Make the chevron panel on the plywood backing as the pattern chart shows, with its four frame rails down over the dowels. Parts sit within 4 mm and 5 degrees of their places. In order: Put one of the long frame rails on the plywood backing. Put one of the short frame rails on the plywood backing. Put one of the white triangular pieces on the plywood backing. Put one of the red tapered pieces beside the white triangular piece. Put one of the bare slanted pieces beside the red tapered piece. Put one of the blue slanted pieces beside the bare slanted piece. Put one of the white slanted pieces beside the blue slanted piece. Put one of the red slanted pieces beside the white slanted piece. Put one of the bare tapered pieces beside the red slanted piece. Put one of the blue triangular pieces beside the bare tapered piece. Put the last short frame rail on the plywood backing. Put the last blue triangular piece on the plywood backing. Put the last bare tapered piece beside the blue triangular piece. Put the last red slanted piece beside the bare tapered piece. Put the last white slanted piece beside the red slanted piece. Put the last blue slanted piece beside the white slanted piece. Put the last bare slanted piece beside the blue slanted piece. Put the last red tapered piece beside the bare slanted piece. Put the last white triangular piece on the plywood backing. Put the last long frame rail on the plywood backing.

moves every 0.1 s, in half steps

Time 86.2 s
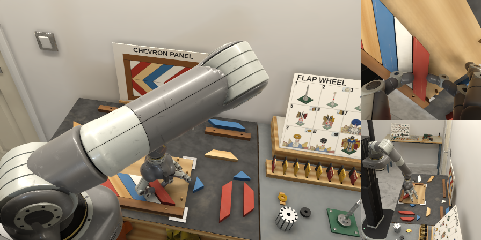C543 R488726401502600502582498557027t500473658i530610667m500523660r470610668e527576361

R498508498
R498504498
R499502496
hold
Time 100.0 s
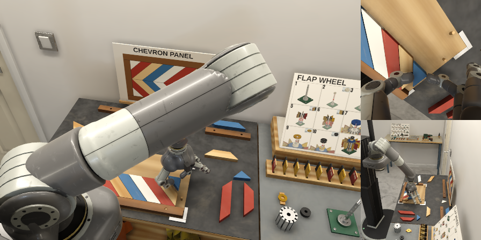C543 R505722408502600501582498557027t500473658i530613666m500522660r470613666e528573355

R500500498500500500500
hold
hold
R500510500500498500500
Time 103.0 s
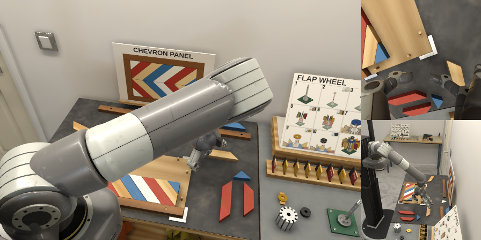C543 R529718429497600494554507584034t500471658i530624657m500528660r470624657e530581359

R579500571493460504500e495560544
R578500567493462504500
R574500566494464501500
R566504561496470499500
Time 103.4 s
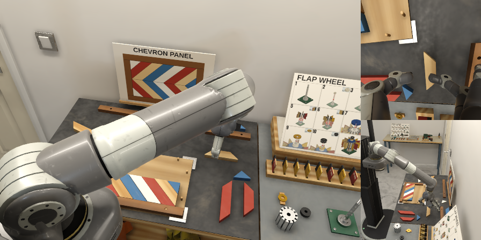C543 R546719444495599488528513595034t500471658i530624657m500528660r470624657e527595371

R561506554496476499500
R547510539498484498500
R530514524500490498500
R515512511
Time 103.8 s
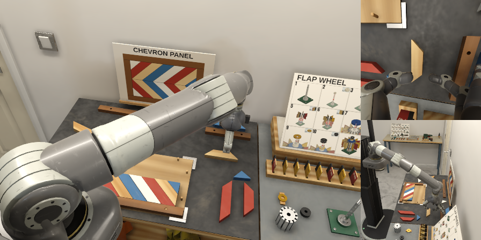C543 R554721452496599485518515597034t500471658i530624657m500528660r470624657e521607382

R507510505
hold
hold
hold
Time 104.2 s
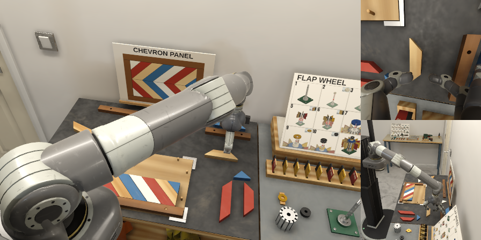C543 R555722452497599485518515597034t500471658i530624657m500528660r470624657e520608383

hold
R502514508500500498500
R503526516500502498500
R500524510
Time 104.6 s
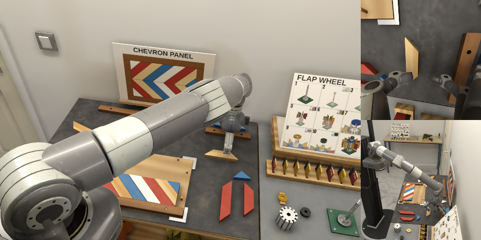C543 R555726454497599485519515597034t500471658i530624657m500528660r470624657e519612385

R500514498
R498504480498500500500
R495496466496500501500
R493490457492500502500e521474473
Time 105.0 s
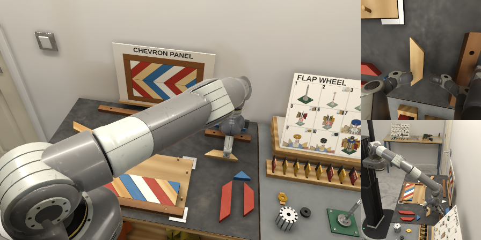C543 R555726449497599483519517597034t500471658i530625657m500528660r470625657e520610383

R489488451490500502500
R492488463492500502500
R497486486498500500500
R505482532510500498500
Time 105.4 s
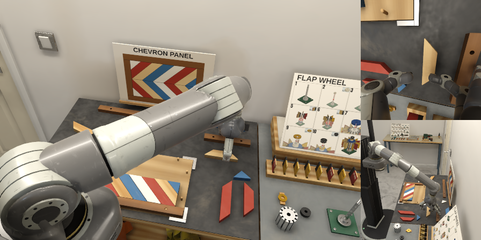C543 R553723444497598481519519596034t500471658i530625657m500528660r470625657e523605379

R514480573522500495500
R517492597532500495500
R516508601534500495500
R514522575525500495500e492540512
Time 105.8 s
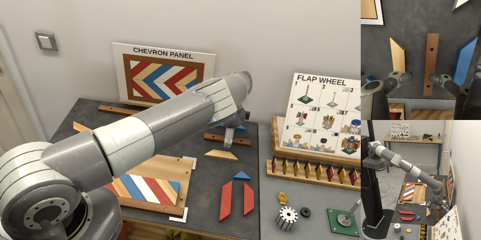C543 R557723464501600502519498598034t500471658i530625657m500528660r470625657e521608381

R509532543514500497500e491544508
R502526520508500498500
R501514506
R502506500
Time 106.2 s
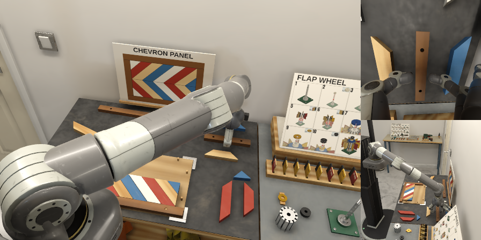C543 R558727468502600506519494598034t500471658i530625657m500528660r470625657e520615383

hold
hold
hold
R500502502500498500500
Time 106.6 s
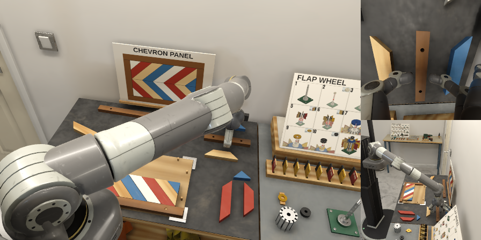C543 R558728468502600507519493598034t500471658i530625657m500528660r470625657e520615383

R503506503
R501510506500498500500
R501512504
R500512500
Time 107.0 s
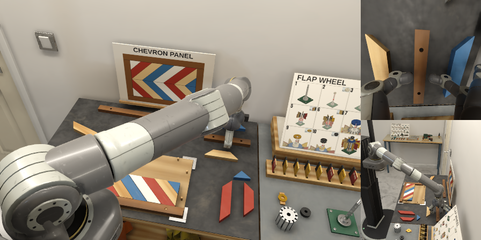C543 R558730469501600506518493598034t500471658i530625657m500528660r470625657e519618384

R500510500
hold
hold
hold
Rt500504500m500496500
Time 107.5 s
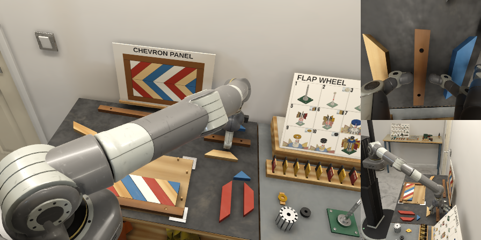C543 R558731469502600507518493598034t500471658i530625657m500528660r470625657e518619385

Rt500505500m500495500
Rm500495500
Rt500503500m500495500
Rt500503500m500495500
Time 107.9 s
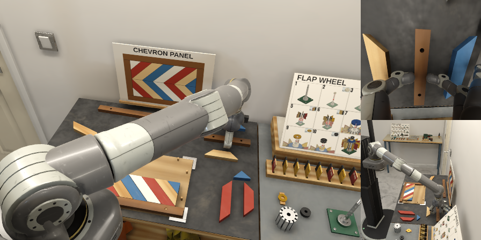C543 R558731469502600507518493598024t500475658i530625657m500522660r470625657e518619384

Rm500495500
Rt500499499m500499499
Rt500501499i500496503m500496498r500496504
Ri500493506r500493506
Rt500502499i500493506m500496498r500493506
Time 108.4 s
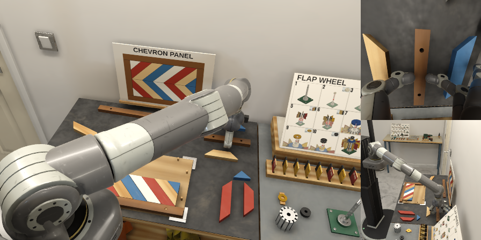C543 R558731469502600507518493598022t500475658i530621660m500520660r470622660e518619384

Ri500492506r500493506
Ri500492506r500493505
Ri500493505r500495504
R500496500i500493505r500498502
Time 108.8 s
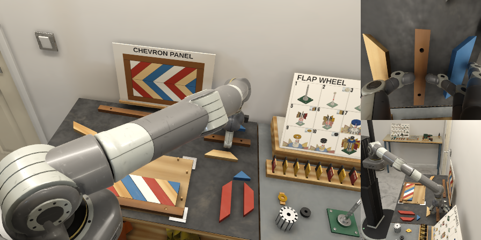C543 R558731469502600507518493598022t500475658i530614666m500520660r470614666e518619384

R500472500r500497502
R497448497498502500500r500499500
R483444479498512500500
R468452458500524502500
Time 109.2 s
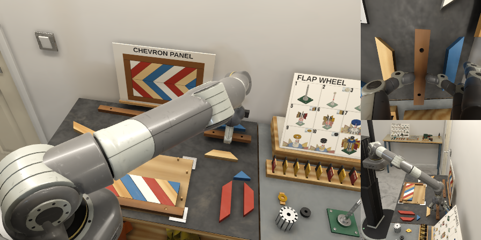C543 R557722467502600506522494597022t500475658i530608670m500520660r470608670e521609381

R460458447500530502500
R450474437498540502500e512412463
R442490429497552503500e494408481
R438498423497562503500e475404499
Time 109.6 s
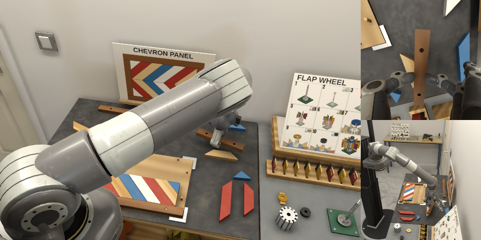C543 R548716456503600506546494589022t500475658i530608670m500520660r470607671e524588373

R436498420497568503500e458402513
R435498416497574503500e444406524
R429500409498580502500e428410534
R426500403498584502500e423420533
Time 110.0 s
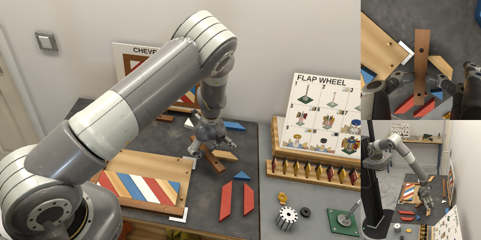C543 R531716434504600502590495544022t500475658i530608670m500520660r470607671e512567378

R426500403498580502500e435438522
R429502407498570502500e448454515
R440510423498552502500e464474514
R455516444498536502500e476490513
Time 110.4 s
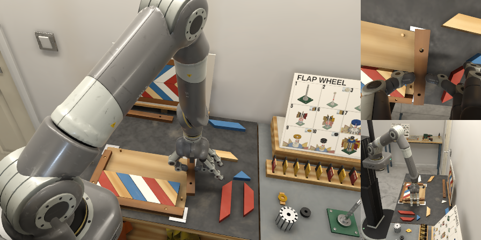C543 R517717416504600501600496496022t500475658i530608670m500520660r470607671e499556382

R472520465498520502500e488504513
R488518484e496510511
R497514495498500500500
R498510498
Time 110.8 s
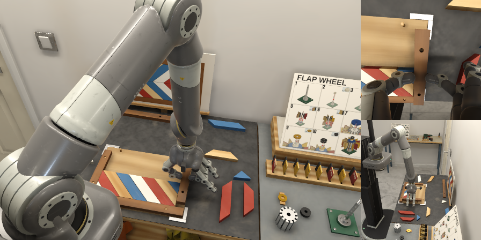C543 R512721409503600499599497483022t500475658i530608670m500520660r470607671e497557385

hold
hold
hold
R500502500500500502500
